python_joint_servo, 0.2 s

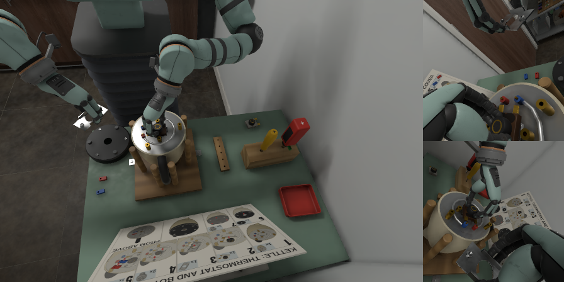R joints 61 57 -70 125 70 -64 55, 384 -74 266, 0 1 -100, 64 77 0, 33, tips 12 17 104, 17 62 105, 3 62 105. L joints 30 36 -42 117 62 -86 44, 406 80 208, 0 0 -100, -74 67 0, 20, tips 13 -23 105, 18 -56 105, 3 -55 105. Torso joints 382. Base. Camera 740 130 693, -47 17 -87, 19 98 8
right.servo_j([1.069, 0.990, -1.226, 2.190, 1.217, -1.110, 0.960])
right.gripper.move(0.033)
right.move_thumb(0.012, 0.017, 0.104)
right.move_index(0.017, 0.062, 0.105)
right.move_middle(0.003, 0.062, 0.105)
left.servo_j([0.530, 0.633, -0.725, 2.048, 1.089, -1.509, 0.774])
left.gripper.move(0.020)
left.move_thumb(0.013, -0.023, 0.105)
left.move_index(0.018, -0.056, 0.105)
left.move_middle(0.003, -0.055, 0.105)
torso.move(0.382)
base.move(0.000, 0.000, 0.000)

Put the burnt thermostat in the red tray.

right.gripper.move(0.018)
right.move_thumb(0.013, 0.037, 0.099)
right.move_index(0.017, 0.048, 0.102)
right.move_middle(0.003, 0.055, 0.103)
left.gripper.move(0.005)
left.move_thumb(0.014, -0.039, 0.100)
left.move_index(0.017, -0.045, 0.102)
left.move_middle(0.004, -0.051, 0.103)
